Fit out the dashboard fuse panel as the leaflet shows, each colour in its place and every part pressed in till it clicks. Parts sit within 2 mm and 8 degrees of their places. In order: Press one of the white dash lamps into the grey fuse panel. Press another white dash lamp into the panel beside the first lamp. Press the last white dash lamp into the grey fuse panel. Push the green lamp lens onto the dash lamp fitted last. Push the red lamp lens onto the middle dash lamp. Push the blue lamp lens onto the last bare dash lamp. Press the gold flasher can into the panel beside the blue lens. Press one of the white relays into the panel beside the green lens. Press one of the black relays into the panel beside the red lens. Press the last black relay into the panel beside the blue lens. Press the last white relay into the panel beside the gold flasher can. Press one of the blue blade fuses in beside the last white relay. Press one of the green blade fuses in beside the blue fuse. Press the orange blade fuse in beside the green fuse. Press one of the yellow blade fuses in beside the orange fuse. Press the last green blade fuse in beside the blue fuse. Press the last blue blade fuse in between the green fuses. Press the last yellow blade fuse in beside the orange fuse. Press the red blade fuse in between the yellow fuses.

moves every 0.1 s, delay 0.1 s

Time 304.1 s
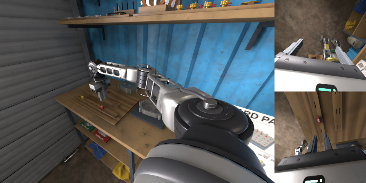C533 R445599379500600500554500584021e512546343 L395542201500600500553500585110e429491134 E442532

B568500501
B567500501
B564500501
B560500501
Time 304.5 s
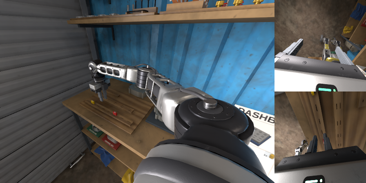C533 R446599379500600500554500584021e509546345 L395542201500600500553500585110e427491136 E442532

B555500500
B549500500
B541500501
B532500501
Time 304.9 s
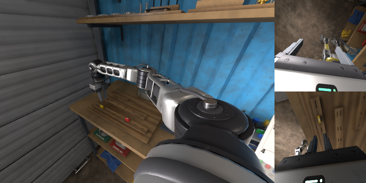C533 R446599379500600500554500584021e512546344 L395542201500600500553500585110e429491135 E442532

B523500500
B513500500
hold
hold
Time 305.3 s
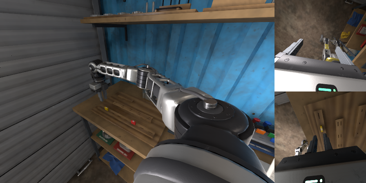C533 R446599379500600500554500584021e510546345 L395542201500600500553500585110e427491136 E442532

R502505500 B500500500
R502513502
R503525503
R503531502500501500500
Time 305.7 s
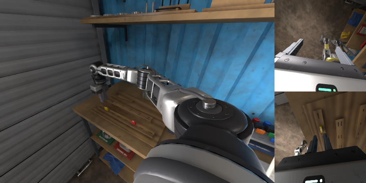C533 R446605379500600500554500584021e510548345 L395542201500600500553500585110e427491136 E442532

R502527501
R500519500
R500511500
R500505500
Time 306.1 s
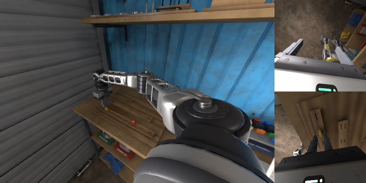C533 R447614380500600500555500584021e509551344 L395542201500600500553500585110e427491136 E442532

hold
hold
hold
R499507500
R498513501
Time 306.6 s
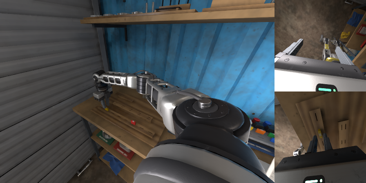C533 R447614380500600500554500584021e509552344 L395542201500600500553500585110e426491136 E442532

R499517501
R500515501
R500510500
hold
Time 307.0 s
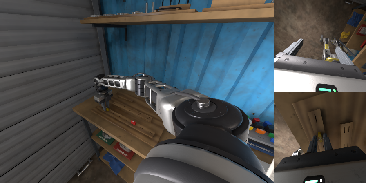C533 R446620380500600500555500584021e507554343 L395542201500600500553500585110e427491136 E442532

R500501500
R500500500500500500479
hold
R500500500
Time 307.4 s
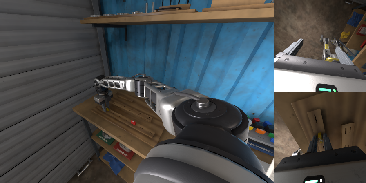C533 R446621380500600500554500584008e507555343 L395542201500600500553500585110e426491136 E442532

hold
R500499500
R500494500
R502487500
R513480500
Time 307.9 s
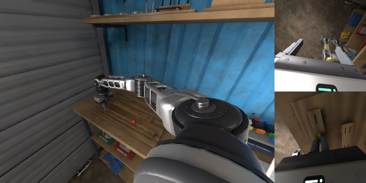C533 R446620380500600500554500584008e508553343 L395542201500600500553500585110e427491136 E442532

R527477500
R541479500
R549483499
R553487499
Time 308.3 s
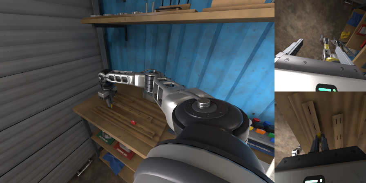C533 R460610380500600500554500584008e527549347 L395542201500600500553500585110e426491136 E442532

R554490498
R554491499
R555492499
R555493499
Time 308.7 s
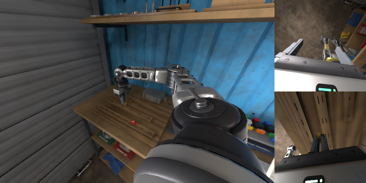C533 R483606379500600500554500584008e549543344 L395542201500600500553500585110e426491136 E442532

R554494499
R554494499
R554495499
R555495499
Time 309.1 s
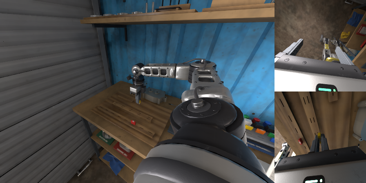C533 R507603378500600500554500584008e567534336 L395542201500600500553500585110e426491136 E442532

R555495499e531483476
R554496499
R554496499
R555496499
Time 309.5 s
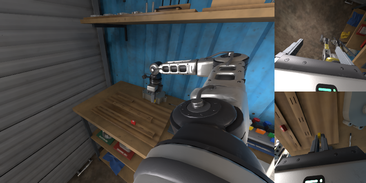C533 R528601378500600500554500584008e576529327 L395542201500600500553500585110e426491136 E442532

R554496499
R554497499e517492477
R552498499e515496479
R543498499
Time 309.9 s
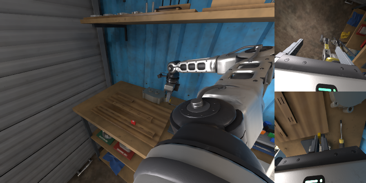C533 R555600377500600500554500584008e586523315 L395542201500600500553500585110e426491136 E442532

R532498499
R522499500
R515499500
R507500500
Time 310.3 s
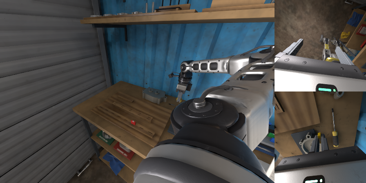C533 R568599377500600500554500584008e588522311 L395542201500600500553500585110e426491136 E442532

R502500500
hold
hold
B498500500
B491500500
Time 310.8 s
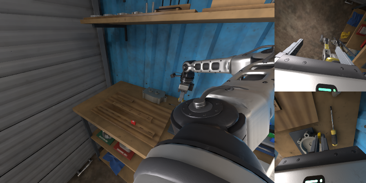C533 R569599377500600500554500584008e589522311 L395542201500600500553500585110e427491136 E442532

B481500500
B471500500
B462500500
B454500500
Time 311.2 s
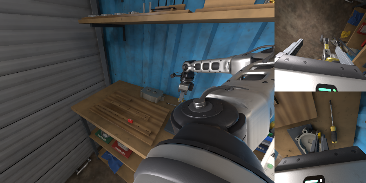C533 R569599377500600500554500584008e589522311 L395543201500600500553500585110e427491136 E442532

B447500500
B441500500
B437500500
B434500500
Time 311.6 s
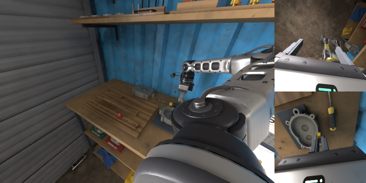C533 R569599377500600500554500584008e589522311 L395542201500600500553500585110e427491136 E442532

B432500501
B432500501
B434500500
B437500500
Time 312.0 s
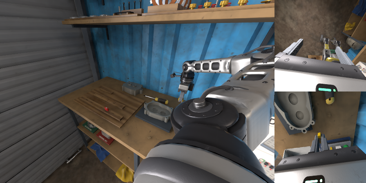C533 R569599377500600500554500584008e591522309 L395542201500600500553500585110e429491134 E442532

B441500500
B447500500
B454500500
B462500500
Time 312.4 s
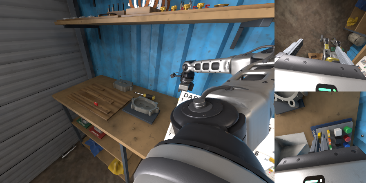C533 R569599377500600500554500584008e590522310 L395542201500600500553500585110e428491135 E442532

B471500500
B480500500
B490500500
hold
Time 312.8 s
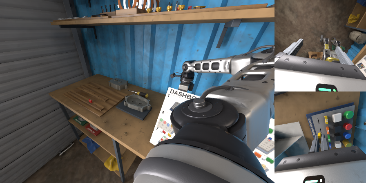C533 R569599377500600500554500584008e588522311 L395542201500600500553500585110e426491136 E442532

hold
R500504500 B500500500
R501509499
R501516499500501500500
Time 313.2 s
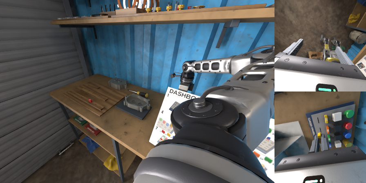C533 R569600377500600500554500584008e588522311 L395542201500600500553500585110e427491136 E442532

R500522500
R499519500
R500513500
R500507500
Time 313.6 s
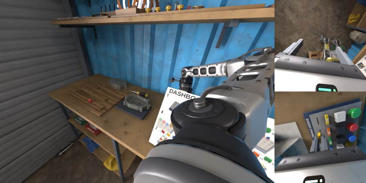C533 R569607377500600499555500583008e588524313 L395542201500600500553500585110e426491136 E442532

R500503500
R500501500
hold
hold
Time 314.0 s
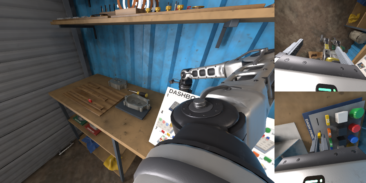C533 R569610377500600500555500583008e587524314 L395542201500600500553500585110e426491136 E442532

hold
hold
hold
R501500499
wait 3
R500506501
R501511501
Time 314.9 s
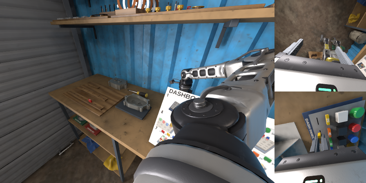C533 R569610376500600500555500583008e587524314 L395542201500600500553500585110e426491136 E442532

R500511500
R500509500
R500509500
R500510500
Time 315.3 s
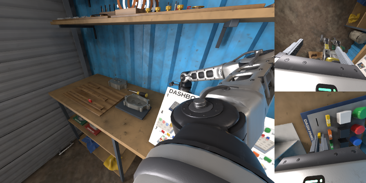C533 R569614377500600500555500583008e586525315 L395542201500600500553500585110e426491136 E442532

R500512500
R500513500500500500500
hold
hold
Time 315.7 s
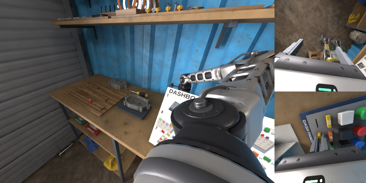C533 R570617377500600500555500583008e586526317 L395543201500600500553500585110e427491137 E442532

R500504500e501503499
R500500500e502501497
R500499500e502501497
Re501501499
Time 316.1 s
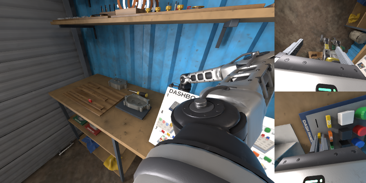C533 R569616376500600500555500583008e586526316 L395542201500600500553500585110e426491136 E442532

hold
hold
R500499500500500500510
R500499500500500500508
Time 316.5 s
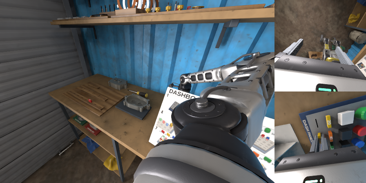C533 R569617377500600500555500583008e586527316 L395542201500600500553500585110e426491136 E442532

hold
hold
R500499500
R500493500
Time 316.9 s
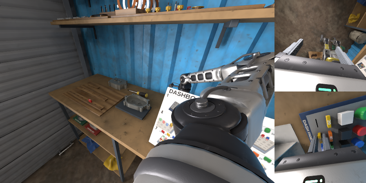C533 R569616377500600500555500583016e586527316 L395543201500600500553500585110e426491136 E442532

R500486500
R496476501
R488469505500500500505
R473473512
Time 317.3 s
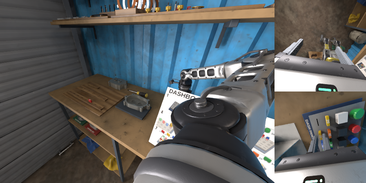C533 R568608377500600500555500583018e587525314 L395543201500600500553500585110e426491136 E442532

R459482517
R451489520
R450492520
R450494520e477517526
